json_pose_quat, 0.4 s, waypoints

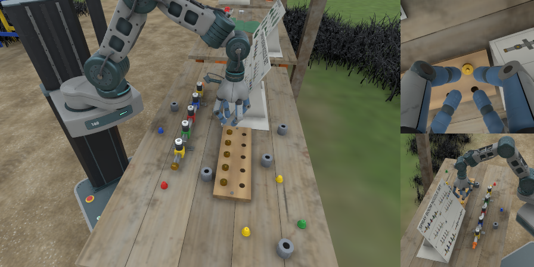R 478 382 90, 0 0 -100, 33 94 0, 32, tips 0 -25 157, 26 0 158, 0 26 157, -26 0 157. Base. Camera 943 -108 588, -61 46 -65, 61 79 -2
{"arm": {"position": [0.478, 0.382, 0.090], "rotation": [0.000, -0.168, -0.986, 0.002], "gripper": 0.032, "thumb": [0.000, -0.025, 0.157], "index": [0.026, 0.000, 0.158], "middle": [0.000, 0.026, 0.157], "ring": [-0.026, 0.000, 0.157]}, "base": [0.000, 0.000, 0.000]}

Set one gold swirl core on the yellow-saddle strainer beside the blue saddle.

{"arm": {"position": [0.478, 0.383, 0.032], "ring": [-0.025, 0.000, 0.157]}}
